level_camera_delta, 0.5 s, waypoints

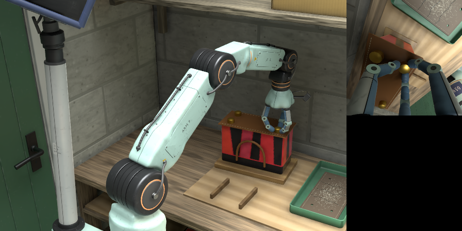R 323 789 1495, -1 100 1, -56 0 -83, 21, tips 0 -18 146, 17 7 145, -15 11 146. Base. Camera 990, -2 44 90, 100 5 0

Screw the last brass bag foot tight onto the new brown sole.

R500498500500501500516t500492501i506506501m491503500
